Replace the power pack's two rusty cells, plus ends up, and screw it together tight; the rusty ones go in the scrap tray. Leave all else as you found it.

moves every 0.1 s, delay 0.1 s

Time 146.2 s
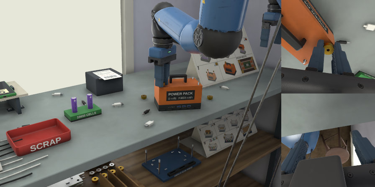C521 R635561546500600500579500561094e631527470 L518582480500600500457500410020e542527403

L501500500500441500500
L501500500500441500500
L501500500501442500500
L501500500501442500500
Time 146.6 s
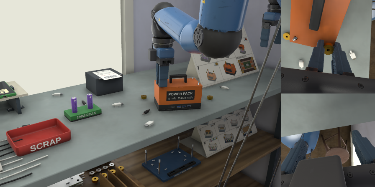C521 R635561546500600500579500561094e631527470 L518582480500600500544500410020e542527403

L501500500500442500500
L501499500500442500500
L501500500501442500500
L501500500501446500500
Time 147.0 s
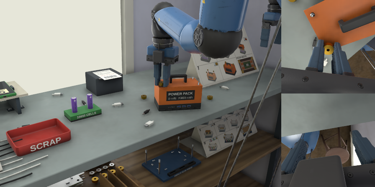C521 R635561546500600500579500561094e631527470 L518582480500600500598500478020e542527403

L500500500500466500500
hold
hold
L500500500500500500500
